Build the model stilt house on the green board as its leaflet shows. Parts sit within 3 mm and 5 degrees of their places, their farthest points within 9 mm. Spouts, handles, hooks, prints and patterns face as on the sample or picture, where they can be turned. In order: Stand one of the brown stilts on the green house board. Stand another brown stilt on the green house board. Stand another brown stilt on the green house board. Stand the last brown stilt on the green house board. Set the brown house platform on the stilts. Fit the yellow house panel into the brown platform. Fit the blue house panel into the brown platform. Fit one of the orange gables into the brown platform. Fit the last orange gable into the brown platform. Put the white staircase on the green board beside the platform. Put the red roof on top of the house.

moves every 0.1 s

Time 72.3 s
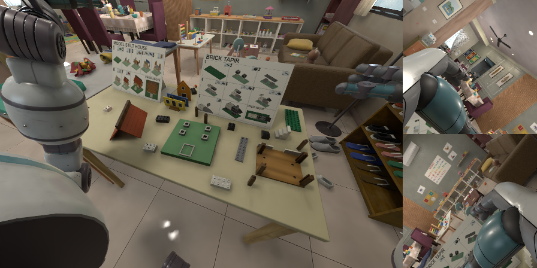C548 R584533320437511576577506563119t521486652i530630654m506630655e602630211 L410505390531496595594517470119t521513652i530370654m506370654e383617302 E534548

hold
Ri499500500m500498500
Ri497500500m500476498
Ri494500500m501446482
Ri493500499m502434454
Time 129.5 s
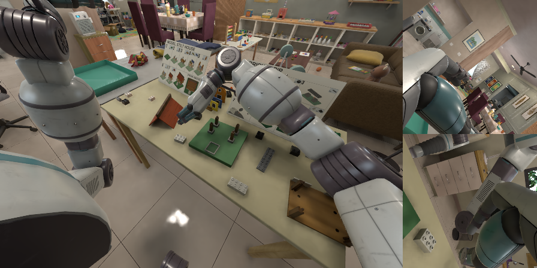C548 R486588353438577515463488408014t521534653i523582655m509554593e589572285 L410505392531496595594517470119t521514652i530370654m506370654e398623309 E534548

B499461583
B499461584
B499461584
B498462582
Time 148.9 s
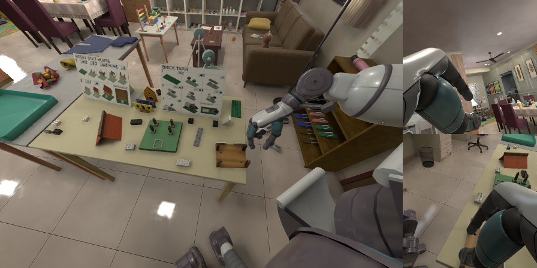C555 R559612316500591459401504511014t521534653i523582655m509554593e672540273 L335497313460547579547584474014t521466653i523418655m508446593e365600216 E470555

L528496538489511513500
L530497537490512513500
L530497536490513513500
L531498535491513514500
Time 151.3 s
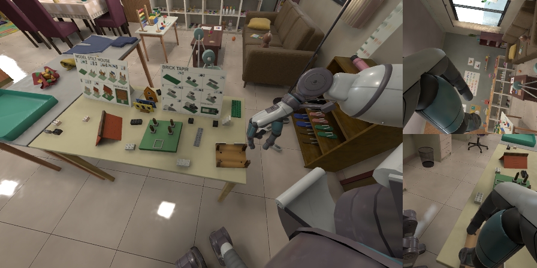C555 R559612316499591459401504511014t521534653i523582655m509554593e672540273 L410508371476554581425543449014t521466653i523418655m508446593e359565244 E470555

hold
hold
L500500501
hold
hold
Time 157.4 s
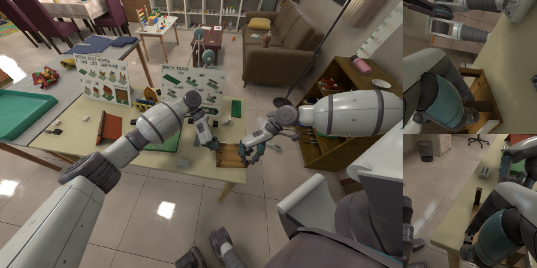C555 R559648316499590457401504511003t521540653i524573655m509554593e666540291 L524648338565576497497506600001t521457654i524425656m508446593e419602283 E470555

Rt500503501i500501500 Lt501489496i501511496m500500496
Rt500501500i500497499 Lt502484494i502516494
Rt501507498i502490497m500500497 Lm500500496
Rt501512496i502484495m500499496 Li503516495m500500496
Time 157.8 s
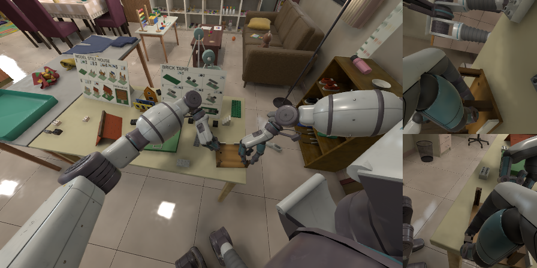C555 R558648316499590457401504511001t521541653i524572655m509554591e666540290 L524648338565576497497506600000t521455653i524426655m508445588e419602283 E470555

Rt502514495i503483494m500499496 Lm500500496
Rt501515495i503483494m500500496 L499499500m500500496
R500495500m500500496 L499495500
R499490501500499500500m500500496 L498490500500499500500m501500496
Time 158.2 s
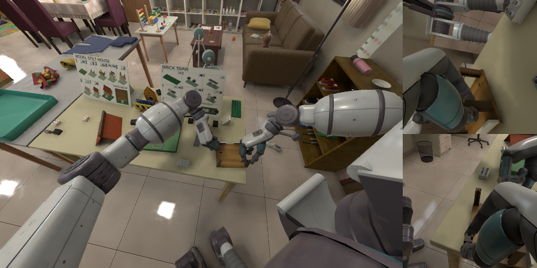C555 R558648316499590457401504511000t521542653i524571655m509554587e667539290 L524647337565576497497506600000t521455653i525426655m508445584e419602283 E470555

R493486505500494500500m500500496 L489485498500494500500
R485484509500489500500 L478484495500489500500m500500496
R476482514500484500500m500500496 L467482493500485500500e457500474
R471480518500481499500 L462481492500482499500e452499468
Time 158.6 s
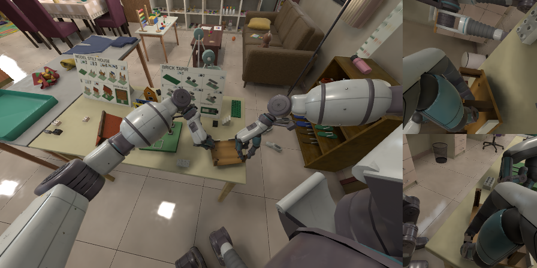C555 R552640320505590458400503495000t521542653i524571655m509554582e663540298 L514640336563577508480506598000t521455653i525426655m509445579e408601277 E470555

R470480520500480499500 L462479492500481499500
R470481520499480500500m500501498 L463481491499480499500
R470482520499481500500 L466482491499480500500
R469483521500480500500 L468484491500480500500
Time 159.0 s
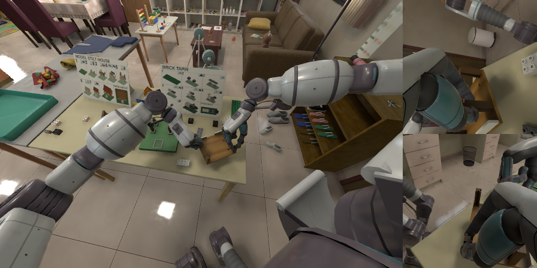C555 R540633329517590460406504467001t521542653i524571655m509555579e650540319 L499632333558577525453506588000t521455653i525426655m509445579e390601262 E470555

R469485522500480500500 L469485492500481499500e466497462
R468486522500480500500 L471486493500481499500
R468487523500481499500e452492544 L473487493500481499500
R469489522500480499500 L476488493500481499500
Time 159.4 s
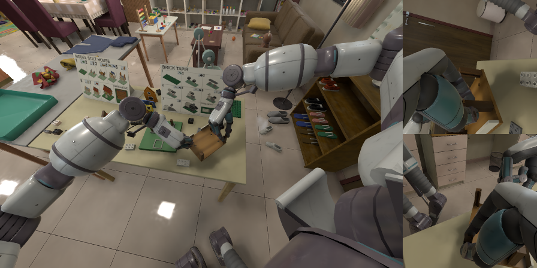C555 R528627339528590467418504442001t521541653i524570655m509555579e632538338 L487626331550577541431507572000t522455653i525426655m509445579e378600247 E470555

R469490522500480499500 L478490494500481499500
R469490521500480500500 L479490495500480500500
R469491521500481500500e447495530 L481492495500480500500
R468492521500480500500 L483493495500481500500
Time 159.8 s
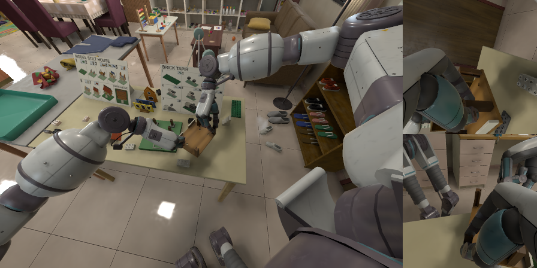C555 R515623348535590475437503422001t522541653i524570655m509555579e611536352 L478623330536577552413507550000t522455653i525426655m509445579e369598233 E470555

R468494521500480499500 L484493497500481500500
R468495521501480499500 L486494498500481500500e487493476
R468496520501480500500 L488495498501480500500
R468495520501480500500e445496515 L490496499501481500500
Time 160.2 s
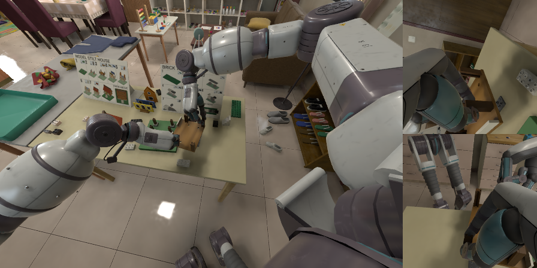C555 R502621357541590486462503408001t522541653i524570655m509555579e588536361 L472620329520577560403507524000t522456653i525427655m509445579e364596223 E470555

R469496518500481499500e447497512 L491497499501481500500
R471497516501482499500e450497509 L491497500500482500500
R478499511501486500500e464499505 L494498501500487500500
R486499507501491500500e476500503 L496498501501492500500
